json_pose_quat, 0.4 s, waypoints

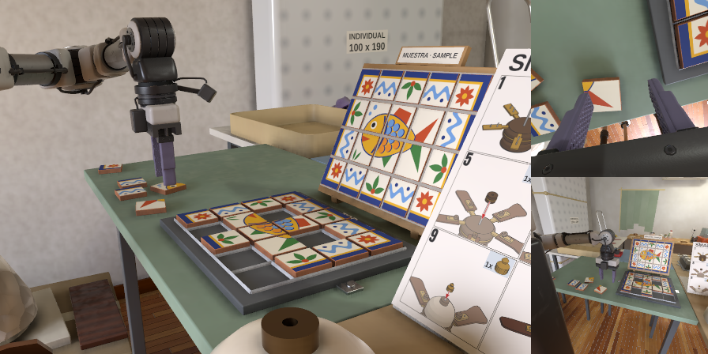R 548 -164 71, 0 -1 -100, -27 -96 1, 60. Base. Camera 181 -928 285, 59 77 -26, 79 -62 -4
{"arm": {"position": [0.548, -0.164, 0.071], "rotation": [0.005, 0.991, -0.134, 0.001], "gripper": 0.060}, "base": [0.000, 0.000, 0.000]}

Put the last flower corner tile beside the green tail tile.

{"arm": {"position": [0.566, 0.000, 0.070], "rotation": [0.001, 0.986, -0.169, -0.002]}}
